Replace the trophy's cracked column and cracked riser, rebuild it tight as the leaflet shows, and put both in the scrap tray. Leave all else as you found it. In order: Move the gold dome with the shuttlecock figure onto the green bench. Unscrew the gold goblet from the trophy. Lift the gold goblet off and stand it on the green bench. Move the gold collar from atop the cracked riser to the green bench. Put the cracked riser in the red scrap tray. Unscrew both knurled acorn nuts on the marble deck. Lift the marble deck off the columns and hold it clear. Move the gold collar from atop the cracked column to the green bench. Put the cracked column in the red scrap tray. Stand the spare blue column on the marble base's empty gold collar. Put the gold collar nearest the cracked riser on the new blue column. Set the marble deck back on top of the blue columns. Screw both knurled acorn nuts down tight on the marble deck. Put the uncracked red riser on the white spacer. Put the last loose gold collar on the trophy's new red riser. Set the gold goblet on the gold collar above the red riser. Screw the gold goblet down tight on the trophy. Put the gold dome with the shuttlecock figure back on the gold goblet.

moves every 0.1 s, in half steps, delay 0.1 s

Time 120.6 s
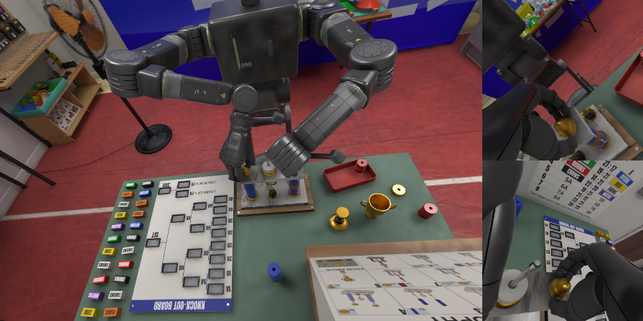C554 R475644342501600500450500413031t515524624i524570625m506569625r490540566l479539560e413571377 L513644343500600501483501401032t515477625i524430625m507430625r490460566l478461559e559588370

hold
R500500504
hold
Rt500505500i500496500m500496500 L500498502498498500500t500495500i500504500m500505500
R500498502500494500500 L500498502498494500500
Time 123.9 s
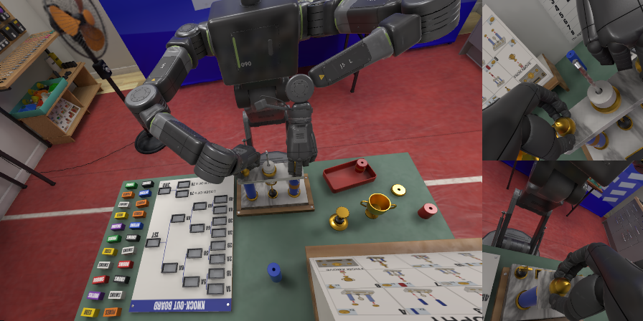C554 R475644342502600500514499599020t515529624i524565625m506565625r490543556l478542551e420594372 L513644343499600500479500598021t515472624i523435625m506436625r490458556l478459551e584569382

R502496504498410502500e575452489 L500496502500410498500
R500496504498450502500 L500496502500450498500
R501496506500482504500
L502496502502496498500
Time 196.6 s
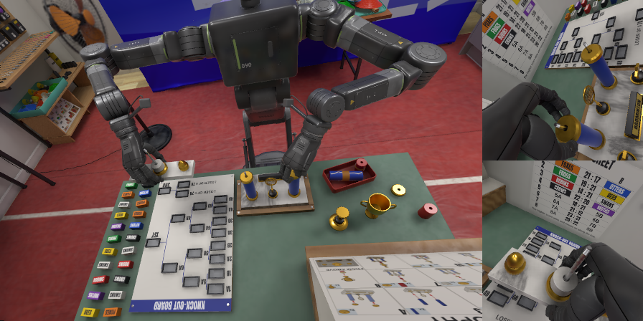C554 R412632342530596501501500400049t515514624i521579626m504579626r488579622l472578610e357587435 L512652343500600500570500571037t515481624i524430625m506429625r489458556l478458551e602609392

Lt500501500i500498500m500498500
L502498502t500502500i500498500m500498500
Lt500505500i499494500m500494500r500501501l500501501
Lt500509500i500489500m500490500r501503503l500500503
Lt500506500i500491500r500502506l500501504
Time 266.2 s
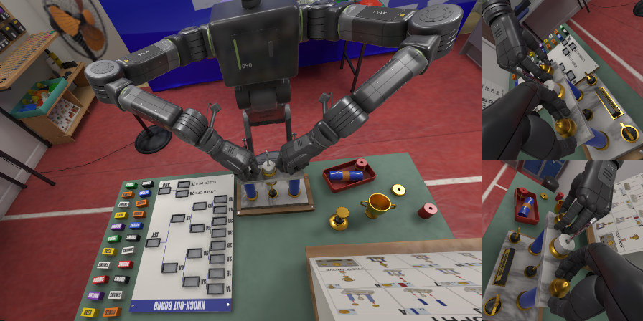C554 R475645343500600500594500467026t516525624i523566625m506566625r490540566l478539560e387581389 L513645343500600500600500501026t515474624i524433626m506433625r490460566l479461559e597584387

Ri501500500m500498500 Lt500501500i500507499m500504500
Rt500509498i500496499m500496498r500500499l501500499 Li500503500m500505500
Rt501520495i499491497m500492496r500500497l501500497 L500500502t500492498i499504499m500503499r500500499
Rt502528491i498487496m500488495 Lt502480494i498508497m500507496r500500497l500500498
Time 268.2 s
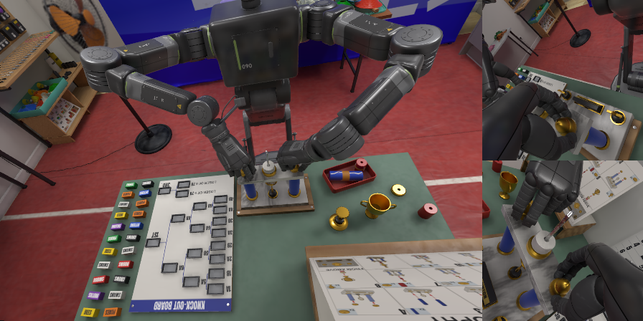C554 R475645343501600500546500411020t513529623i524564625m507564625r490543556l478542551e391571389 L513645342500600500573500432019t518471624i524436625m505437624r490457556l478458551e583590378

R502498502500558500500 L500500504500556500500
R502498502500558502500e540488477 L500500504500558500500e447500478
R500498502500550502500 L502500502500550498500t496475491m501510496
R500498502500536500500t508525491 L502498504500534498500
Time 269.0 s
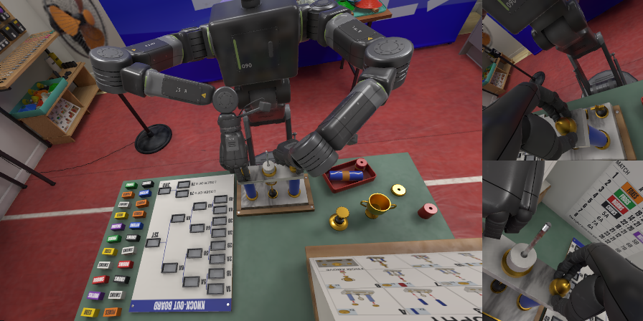C554 R475645343501600500496500400020t513529623i524564625m507565625r490543556l478542551e402570383 L512645342500600500530500404019t519471624i524436625m505437625r490457556l478458551e568591373

R500498502500520502500t509525491m498486494 L502500504500518498500
R500498502500500500500 L500498502500500500500
hold
Lt493475490
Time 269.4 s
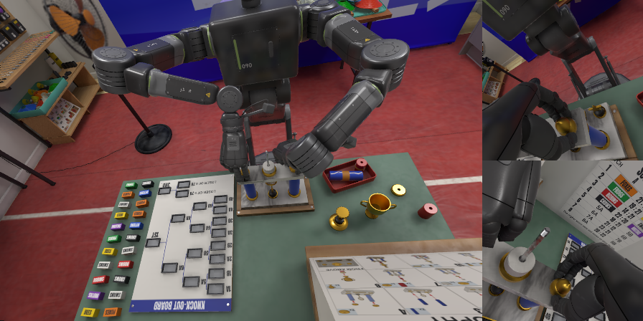C554 R476645343500600500494500400020t515529624i524563625m506565625r490543556l478542551e403570382 L512645342499600500529501404019t518471624i525436625m506437625r490457556l478458551e568591373

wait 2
Rt506522492i498490497m500488495 L500498504t495478492i497512496m500509496
R498496502t503510497i499495499m500495498 L502498504t497490497i499505498m500504498
Rt499500500i500501500m499500500 L502496504t501500500i501500500m500499500
Rt500499500m500501500 Lt500501500i501499500
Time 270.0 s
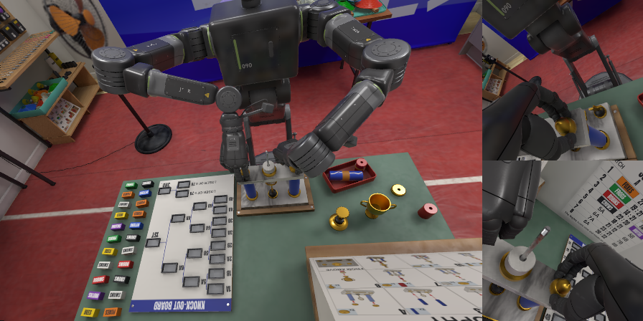C554 R475645343500600500494500400021t516528624i524564625m506565625r490543556l478542551e403570382 L513645342499600500529500404020t517471624i524435625m505436625r490457556l478458551e568591373

Rt500499500i500502500m500502500 Lt500501500i500498500m500498500
Rt500499500i500502500m500502500 Lt500501500i500498500m500498500
Rt500497500i500503500m500504500 Lt500503500i500496500m500496500
Rt499493500i500506500m500505500r500499504l500498504 Lt498507500i499494500m501492500r500500503l501502502
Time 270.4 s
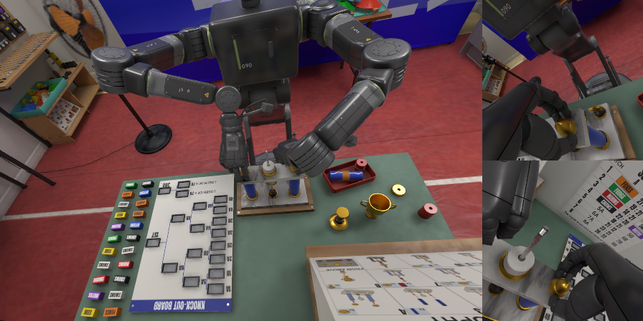C554 R475645343500600500494500400026t516526624i524567625m505568625r490543556l478542551e403570382 L513645343500600500528500404026t518474624i525433625m505434625r490457556l478458551e568591373

Rt499494500m501505500l500499503 Lm501494500r500501504l501503503
Rt499497500r500498507l501498506 Lt498504500r500502507l500502505
R500496502i499502500r500500504 Lt499501500r500501504
R500482502r500500503l500500503 L500482502t499505500i500494500m500494500r500499503l500500502
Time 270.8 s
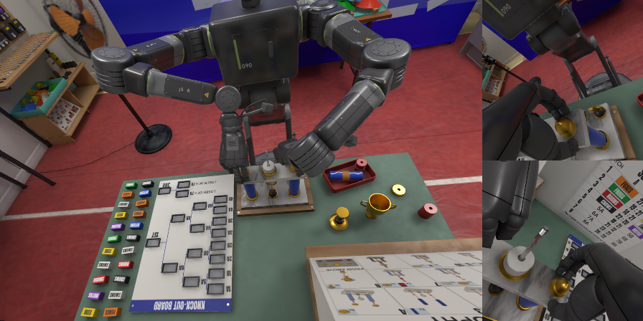C554 R475645342500600500494500400037t515520624i524572625m506573625r490541563l479539557e403570382 L513645342500600500528500404038t516480624i524428625m506427625r490459562l478461556e568591373

R500460502r500500502l500500502 L500458502t499511500i500488500m500489500r500500502l501500502
R496442504r500500502 L506440503t500513500i500486500m500487500r500500502
R492434505e486464522 L517436504500498500500m500491500l501500502e509466505
R481444506500490500500r500499501l501500501 L539462504500480500500t500505500r500500501e540474514
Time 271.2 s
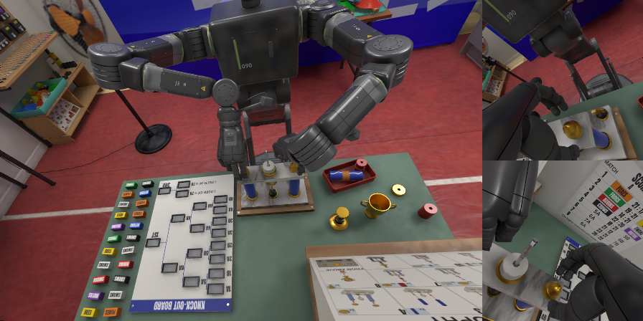C554 R475636343500600500494500400038t515520624i523573625m506573625r490541565l478539559e401565385 L514636342499600500528500404062t515491624i524414625m506415625r490459564l479461558e569586374

R468464506500478500500r500499501 L563498501500456500500r500501501l500500501
R456484507500470500500 L582526499500442500500l500500501
R447492508500468500500 L590536498500440500500r500501501
R439494511500466500500 L597540499500440500500e598518553
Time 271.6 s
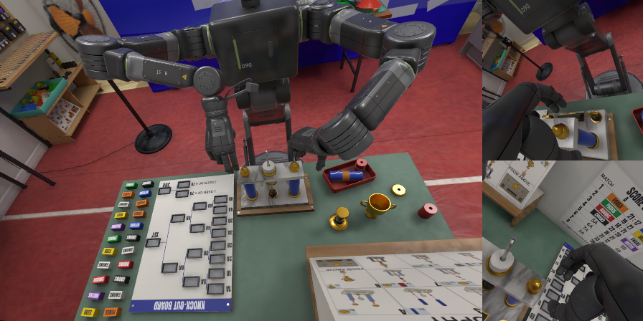C554 R467630344500600500511500401038t515520624i523573625m506573625r490540566l479539559e388566394 L527636342500600500558500418067t515494624i524412625m506412625r490459565l478461559e588588381

R435496513500464500500 L597540501500440500500e593518560
R435496511500466500500 L595540502500440500500e583520563
R435496511500466500500 L597542499500440500500
R437496511500466500500 L595542500500440500500
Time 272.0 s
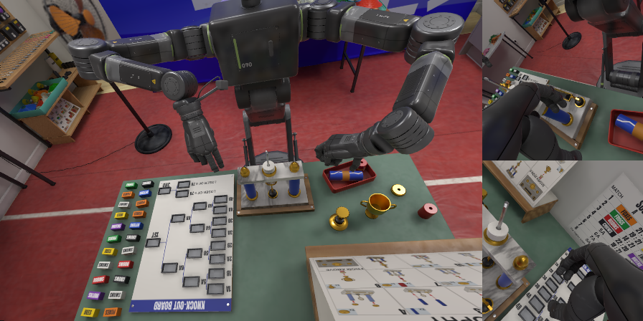C554 R453629346500600500535500406038t515520624i523573625m506573625r490540566l479539559e373572407 L548646342500600500587500451067t515494624i524412625m506412625r490460566l479461560e607592395

R437496509500464500500 L597540499500440500500e562516568
R437496509500464500500 L594540498498440500500e554508566
R435496511500464500500 L594540498498438500500
R435496511498466500500 L590538492500436500500
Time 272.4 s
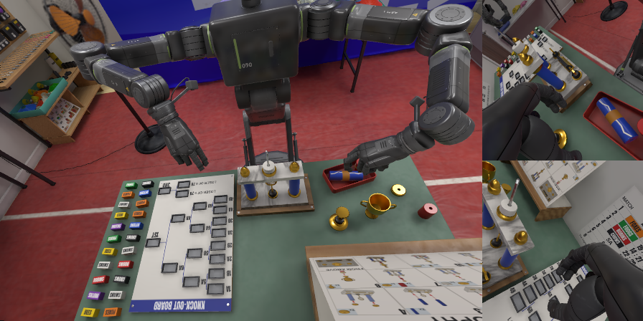C554 R438628348501600500561500421038t515520624i523573625m506573625r490540566l479539559e364579419 L571656341500600500600500501067t515494624i524412625m506412625r490460566l479461560e619595409

R439496511498466502500 L583538487500436500500
R449496508500472502500 L584540477500438500500
R462498506500480500500 L583542467500446500500
R478498502500488500500 L582544455498446498500
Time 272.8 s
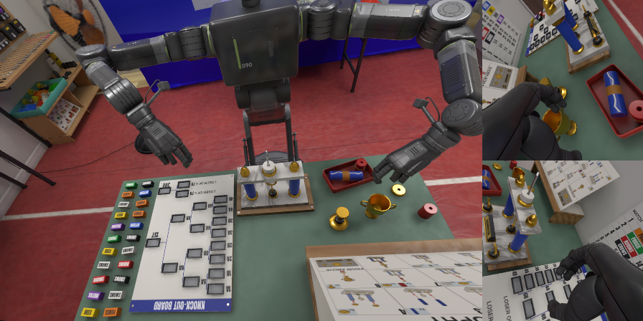C554 R428628349500600500574500433038t515520624i523573625m506573625r490540566l479539559e360584425 L587664337499600501592500540067t515494624i524412625m506412625r490460566l479461560e623598417

R492498501 L577544447498444498500e495508491
L574544443500442498500
L570542442500442498500
L557534453498452498500
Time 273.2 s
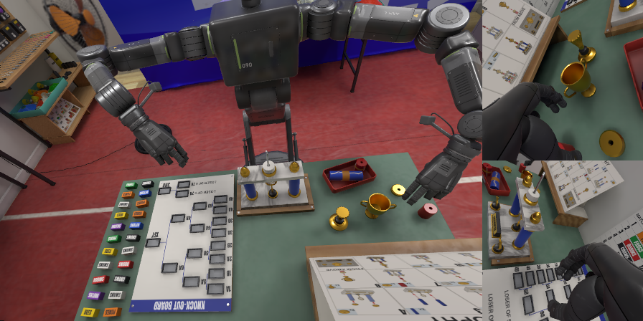C554 R426628349500600500577499436038t515520624i523573625m506573625r490540566l479539559e360584426 L604674326500600501568500574067t515494624i524412625m506412625r490460566l479461560e621601413

L540524465498464498500
L522512479498480498500
hold
hold
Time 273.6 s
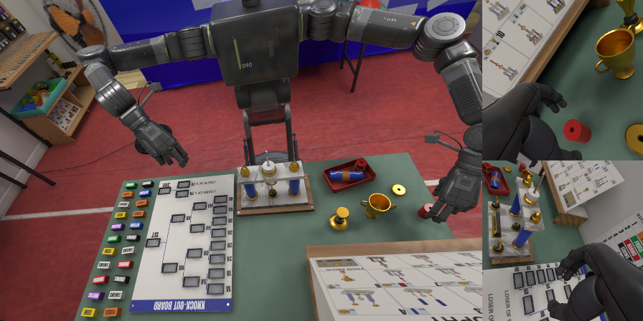C554 R426628349500600500577500436038t515520624i523573625m506573625r490540566l479539559e360584426 L612679319500600500549500587067t515494624i524412625m506412625r490460566l479461560e619603411

L498496502500500500500
hold
L498498502t500499500i500502500m500501500
L498512502t500495500i500506500m500505500
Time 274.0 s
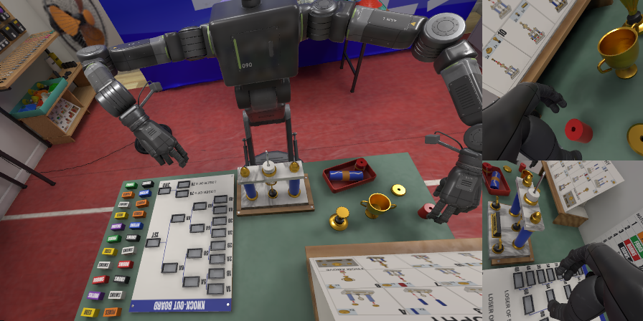C554 R426628349500600500577500436038t515520624i523573625m506573625r490540566l479539559e360584426 L612679319500600500549500587066t515494624i524413625m506413625r490460566l479461560e619603411

L498528504
L498536502t500495500i500506500m500505500
L500534502t500495500i500506500m500505500
L500520502m500505500
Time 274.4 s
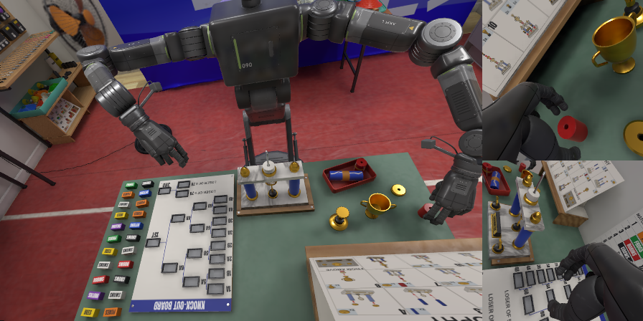C554 R426628349500600500577500436038t515520624i523573625m506573625r490540566l479539559e360584426 L611686319500600500549500587054t515488624i524421625m506419625r490460566l479461560e617607409

Lt500496500i500505500m500505500
Lt500496500i500504500m500505500
Lt500496500i500504500m500505500
Lt500496500i500504500m500505500
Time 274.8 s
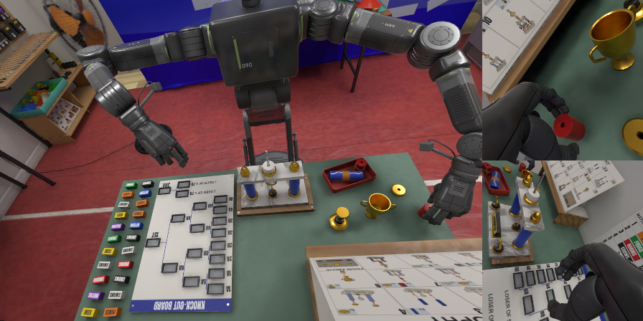C554 R426628349500600500577500436038t515520624i523573625m506573625r490540566l479539559e360584426 L612687319500600500549500587041t515483624i524427625m506426625r490460566l479461560e617607409

Lt500496500i500504500m500505500
Lt500496500i500504500m500505500
L498500502t500496500i500504500m500505500
Lt500496500i500504500m500505500
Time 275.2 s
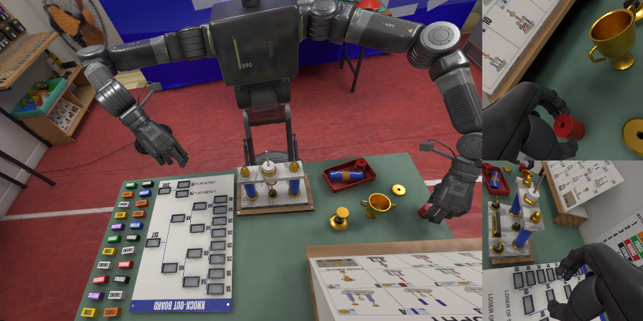C554 R426628349500600500577500436038t515520624i523573625m506573625r490540566l479539559e360584426 L612687319500600500549500587032t515479624i524431625m506432625r490460566l479461560e617607409

Lt500495500i500504500m500505500
Lt499500500i500502500m500499500
Lt500491498i499503499m500503498r500500499l500500499
L500498502t502479494i498508497m500509496r500500497l501500498
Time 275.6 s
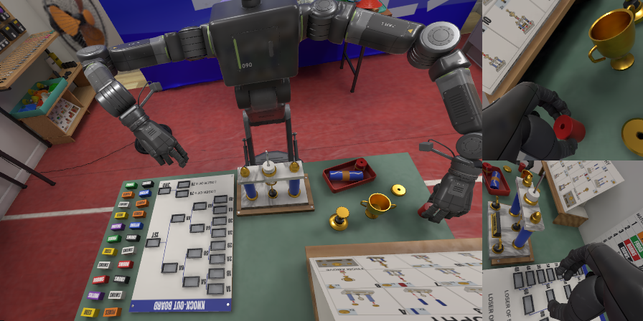C554 R426628349500600500577500436038t515520624i523573625m506573625r490540566l479539559e360584426 L611687319500600500549500587028t515477624i524433625m506434625r490460565l478461559e617607409

Lt504469489i498514495m499514494l501500497
Lr500500497
Lt503471490i498515495m499515494r500500497l501499497
Lr500500497
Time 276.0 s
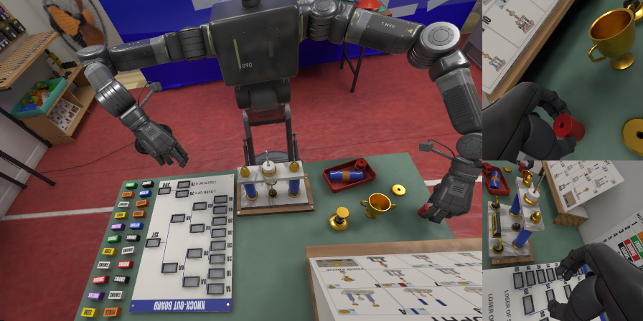C554 R426628349500600500577500436038t515520624i523573625m506573625r490540566l479539559e360584426 L612687319500600500549500587026t515475624i523433625m505435624r490460561l479461555e617607409

Lr500500497l500499498
Lr500499497l500500498
hold
Lt502471490r500499498l500499498
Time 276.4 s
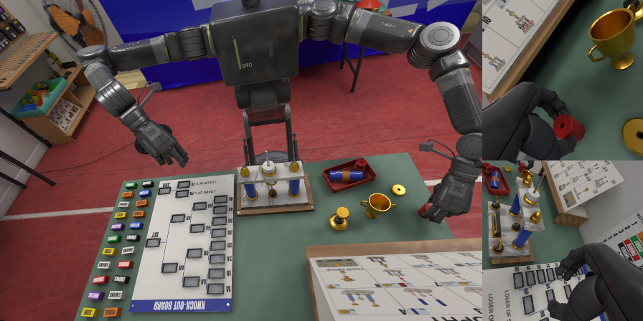C554 R426628349500600500577500436038t515520624i523573625m506573625r490540566l479539559e360584426 L612687319500600500549500587026t515475624i523433625m505435624r490459559l479460553e617607409

L498488502
L496466502e507474505
L490442503i499515496m501513495r500499499l500499499
L469426508500502500500
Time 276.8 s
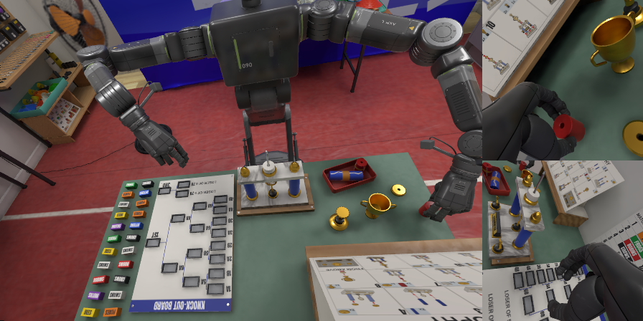C554 R426628349500600500577500436038t515520624i523573625m506573625r490540566l479539559e360584426 L610679319500600500549500587026t515475624i524433625m506435625r490458557l478459551e619603410

L445422514500504500500
L427424516500506500500m499514494r499499499
L417424517500506500500
L413428518500506500500e503458512
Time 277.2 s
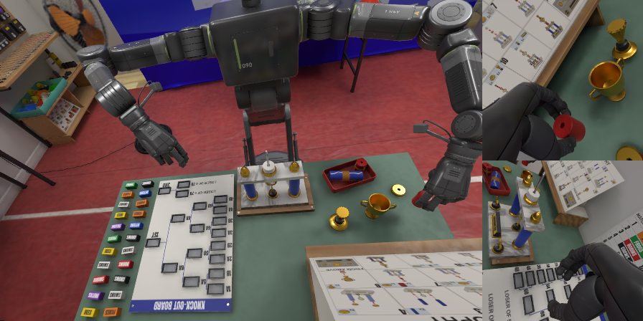C554 R426628349500600500577500436038t515520624i523573625m506573625r490540566l479539559e360584426 L594663322501600499553500585026t515475624i524434625m506435625r490457556l478458551e622595415

L413428518500506502500
L415428517502506502500
L416428519502506500500
L416428519500506500500
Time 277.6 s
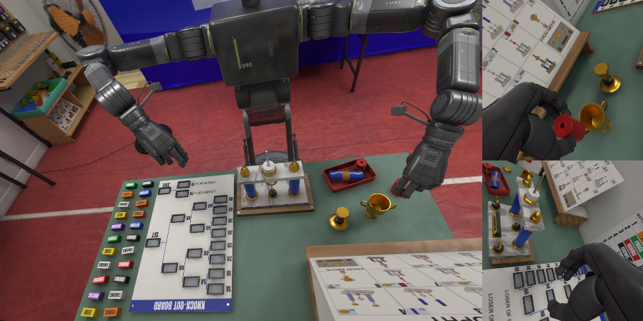C554 R426628349500600500577500436038t515520624i523573625m506573625r490540566l479539559e360584426 L576648326501600500556500583026t515475624i524434625m506435625r489457556l478458551e622587416

L414428520500506500500e489468487
L413428518500506502500e484460484
L411430518500506502500
L410434520500508500500
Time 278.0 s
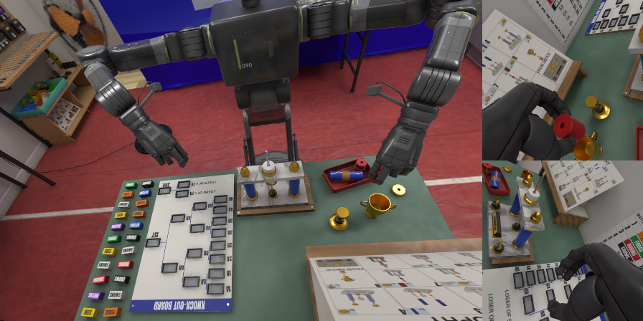C554 R426628349500600500577500436038t515520624i523573625m506573625r490540566l479539559e360584426 L560635329500600500559500580026t515475624i524434625m506435625r489457556l478458551e619580413

L408440520500508500500
L406446521502506500500
L404450521500506500500e462458466
L402454521500506500500e456454465
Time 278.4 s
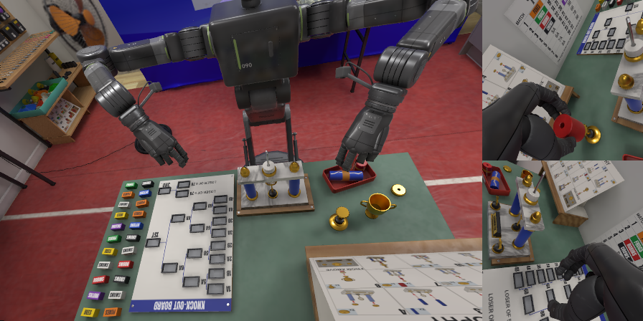C554 R426628349500600500577500436038t515520624i523573625m506573625r490540566l479539559e360584426 L540624333501600500563500577026t515475624i524434625m506435625r489457556l478458551e612572406

L402456521500506502500e452458463
L400456521500506502500e448460464
L400456523500506502500e442460464
L400456523500506500500e438460467
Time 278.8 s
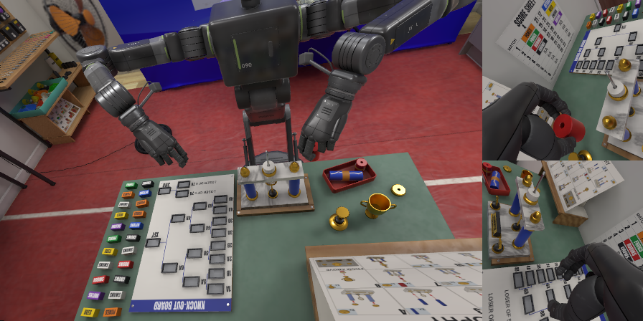C554 R426628349500600500577500436038t515520624i523573625m506573625r490540566l479539559e360584426 L518615337500600500567500574026t515475624i524434625m506435625r489457556l478458551e600563398

L404458521500506500500e434462469
Re502492500 L404464521500506500500e430464470
L414476520500506502500e437472475
L445506514e460490480
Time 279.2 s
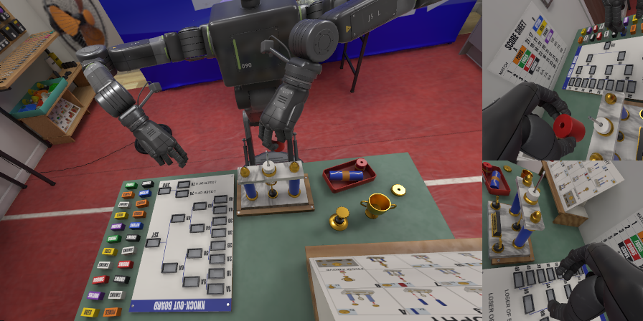C554 R426628349500600500577500436038t515520624i523573625m506573625r490540566l479539559e360583426 L495608342500600501570500571026t515475624i524434625m506435625r489457556l478458551e586555392

L479528508
L498522504
hold
L504498504498500500500t504471490i497516495
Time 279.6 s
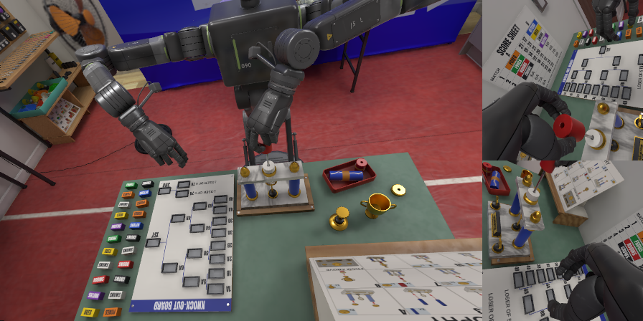C554 R426628349500600500577500436038t515520624i523573625m506573625r490540566l479539559e361583426 L494612342500600501570500571026t515475624i524434625m506435625r489457556l478458551e584556390

hold
L500496502
hold
L502500500
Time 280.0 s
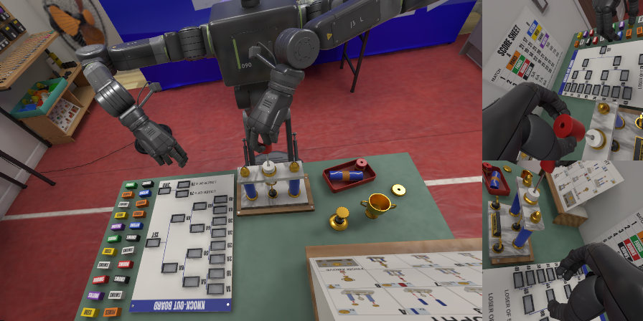C554 R426628349500600500577499436038t515520624i523573625m506573625r490540566l479539559e360583426 L494612342500600500570500571026t516475624i523433625m506435625r489457556l478458551e584556390

L504504500500500502500
L504506502
L504506504
L502512504
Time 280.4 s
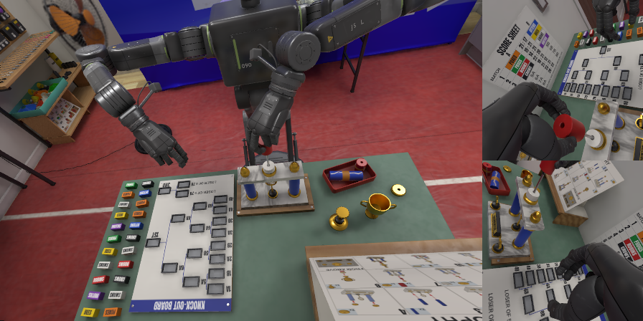C554 R426628349500600500577500436038t515520624i523573625m506573625r490540566l479539559e360583426 L494613342499600500570501571026t516475624i523433625m506435625r489457556l478458551e584557390

L500524502
L500538502
L502548504
L504554502
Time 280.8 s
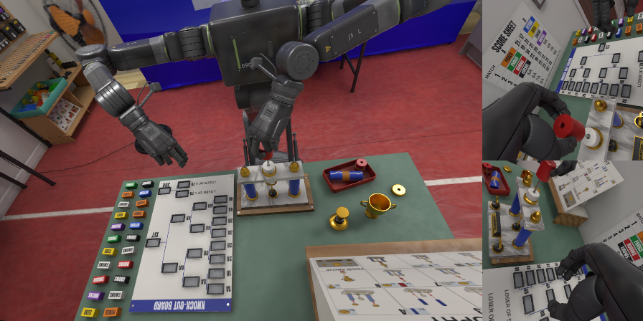C554 R426628349500600500577500436038t515520624i523573625m506573625r490540566l479539559e360583426 L494621342499600500570500571026t516475624i523434625m506435625r489457556l478458551e584560388

L504552502e497514490
L502540504
L500526504
L502512504
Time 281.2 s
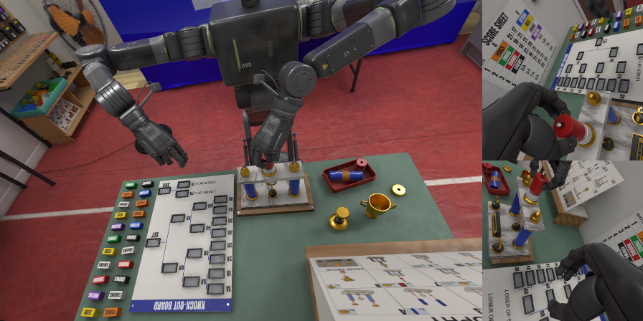C554 R426628349500600500577500436038t515520624i523573625m506573625r490540566l479539559e360583426 L494630342499600500570500571026t516475624i523434625m506435625r489457556l478458551e584562386

Lt502471490m500513495
hold
hold
hold
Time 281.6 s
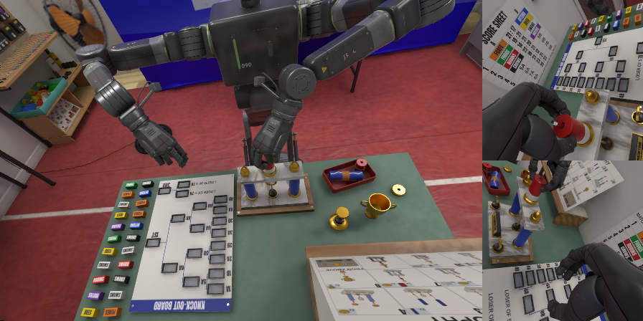C554 R426628349500600500577500436038t515520624i523573625m506573625r490540566l479539559e360583426 L494631342499600500570501571026t515475624i523434625m506435625r489457556l478458551e584563386

hold
hold
L504498502
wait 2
L502498502
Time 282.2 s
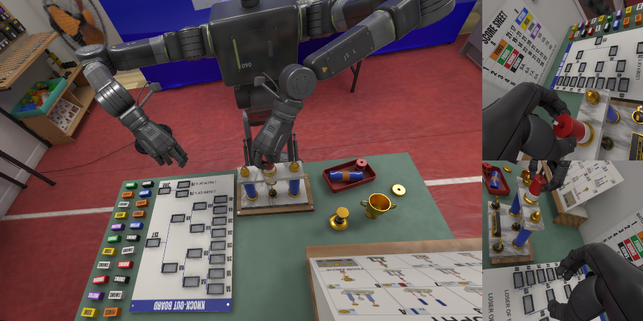C554 R426628349500600500577500436038t515520624i523573625m506573625r490540566l479539559e360583426 L494631342499600500570501571026t515475624i523434625m506435625r489457556l478458551e584563386

Lt502474491i498514495m499512495
Lt501488497i499506498m500506498
L502496502t500501500i500499500m501500500
Lm500499500
Lt500501500i500498500m500498500
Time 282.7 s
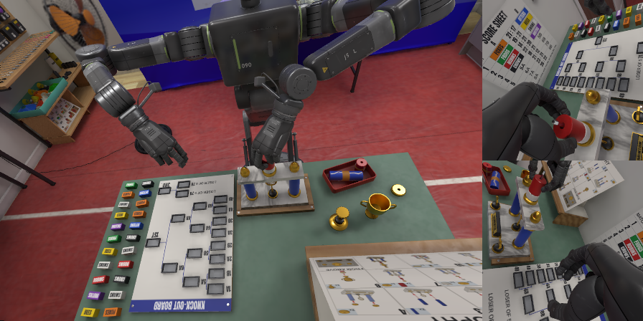C554 R426628349500600500577500436038t515520624i523573625m506573625r490540566l479539559e360583426 L494631342499600500570501571030t515478624i523432625m507434625r489457556l478458551e584563386

Lt500501500i500498500m500498500
Lt500503500i500496500m500496500
Lt500508500i500491500m500490500r500500503l501502502
Lm500490500r500501504l501503503
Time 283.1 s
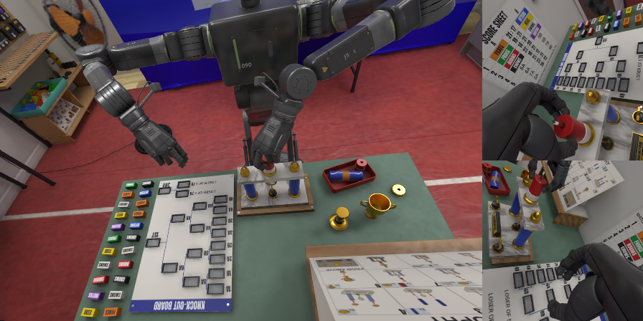C554 R426628349500600500577500436038t515520624i523573625m506573625r490540566l479539559e360583426 L494631342499600500570501571039t515481624i524427625m506428625r490458557l478459552e584563386

Lr500502507l500502505
Lt500501500i500498500
Lr500499503l500500502
Lr500500502l501500502
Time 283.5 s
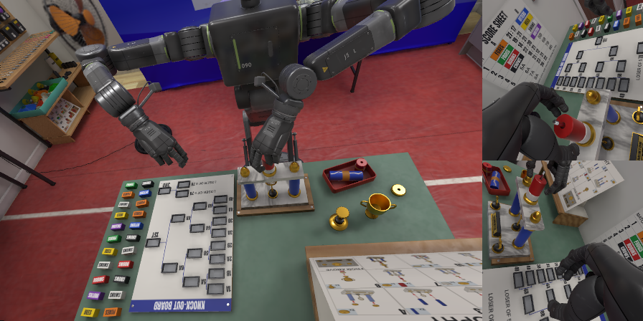C554 R426628349500600500577500436038t515520624i523573625m506573625r490540566l479539559e360583426 L494631342499600500570501571049t515485624i524422625m507421625r490459564l478461557e584563386

Lr500500502
Lr500501502l501500502
hold
Ll500500501
Lt500501500i500499500m500499500l500500501
L502480502t500507500i500493500m500493500
L502456502t500512500i500488500m500488500
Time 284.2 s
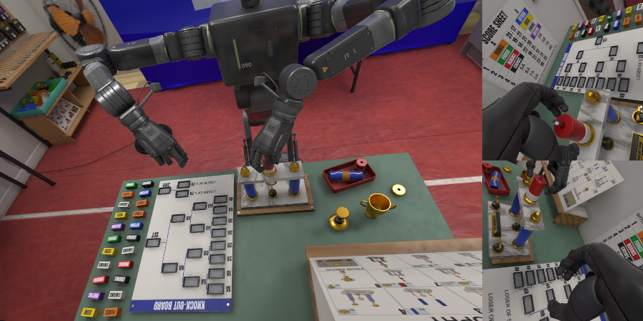C554 R426628349500600500577500436038t515520624i523573625m506573625r490540566l479539559e360583426 L494629342499600500570500571053t515487624i524419625m507419625r490460566l478461559e584562386

L502438502t500512500i500488500m500488500
L504430504i500493500e504472518
L530450503
L564478501
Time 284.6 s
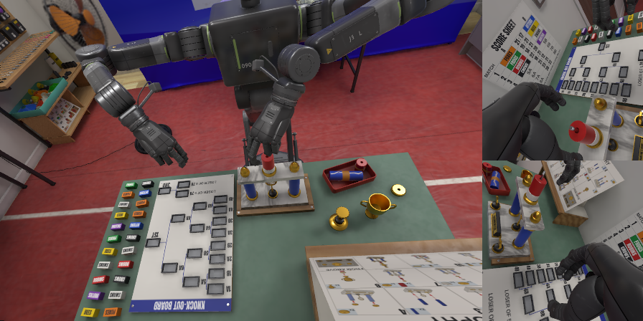C554 R426628349501600500577499436038t515520624i523573625m506573625r490540566l479539559e360583426 L498617342499600500570501571076t515499624i524408625m507407625r490460566l478461559e586558390

L591512502
L601534501e573534538
L601544501e569536541
L599544501e567542543
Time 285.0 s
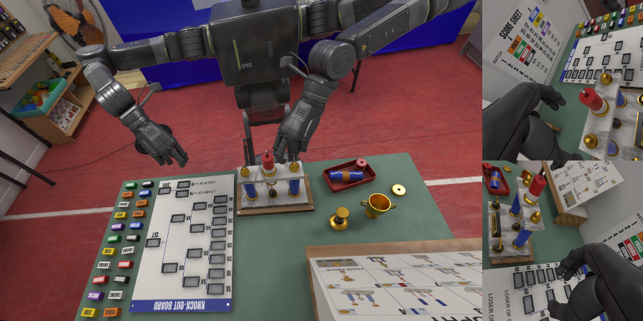C554 R426628349500600500577500436038t515520624i523573625m506573625r490540566l479539559e361584426 L519624341499600500570501571077t515499624i524408625m507407625r490460566l478461559e602565398

L599544503e563546545
L599544501e560546550
L601544501e552544551
L601544501e546542551
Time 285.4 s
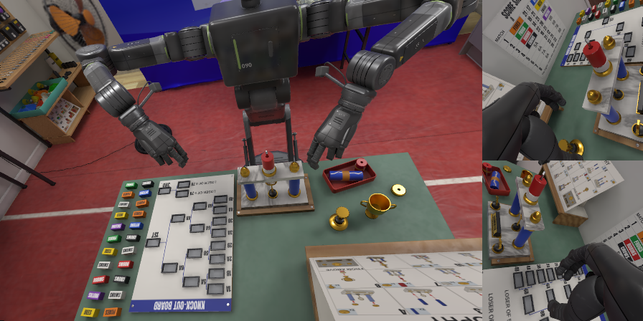C554 R426628349500600500577500436038t515520624i523573625m506573625r490540566l479539559e360584426 L537633341499600500570501571077t515499624i524408625m507407625r490460566l478461559e615575408

L601546501
L601546501500500498500
L599544499
L599542499
